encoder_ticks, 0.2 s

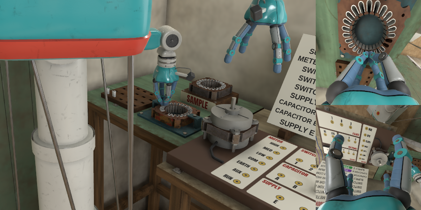R joints 82 22 -80 88 84 -82 -8, 420 -6 321, 0 0 -100, 0 100 0, 126, tips 0 -73 123, 72 0 123, 0 72 123, -72 0 123. L joints 1 14 3 89 14 -90 87, 345 386 57, 1 1 -100, 0 -100 -1, 1, tips 0 7 123, 5 0 126, 0 -7 124, -4 0 125. Torso joints 681. Base. Camera -24 -689 534, 28 87 -40, 96 -28 6
2981,2294,1141,3048,3004,1112,1960,126,0,-73,123,72,0,123,0,72,123,-72,0,123,2057,2212,2083,3059,2205,1025,3041,1,0,7,123,5,0,126,0,-7,124,-4,0,125,681,0,0,2048

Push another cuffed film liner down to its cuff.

2981,2293,1141,3047,3004,1112,1960,126,0,-73,123,72,0,123,0,72,123,-72,0,123,2041,2220,2102,3102,2207,981,3056,4,0,15,122,14,0,123,0,-14,123,-14,0,123,681,0,0,2048
